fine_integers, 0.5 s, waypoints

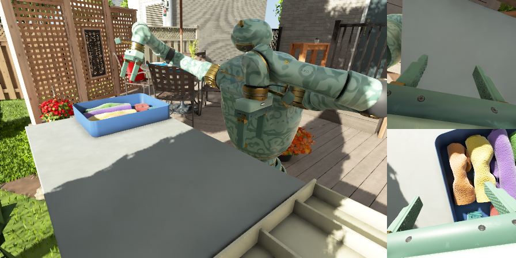R 558 -390 1048, 42 0 -91, -3 -100 -1, 110. L 479 267 957, 0 1 -100, 100 6 0, 80. Base. Camera 975 620 1232, -58 -72 -39, -78 62 1
55822,-39042,104791,-30653,464,-6751,10959,47919,26747,95650,-21473,-22848,-89,8040,0,0,0

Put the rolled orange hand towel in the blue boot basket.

done
